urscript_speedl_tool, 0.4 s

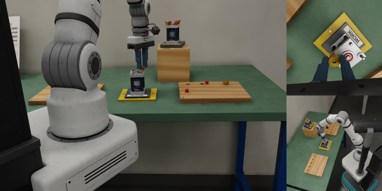R -16 259 1132, 0 100 0, -68 0 -73, 24. Base. Camera 383, -1 33 95, 100 4 0

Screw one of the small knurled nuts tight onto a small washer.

speedl(in_tool([-0.001, 0.000, 0.000, 0.00, 0.01, 1.84]), a=5)
rq_move(255)
set_base([0.000, 0.000, 0.000])
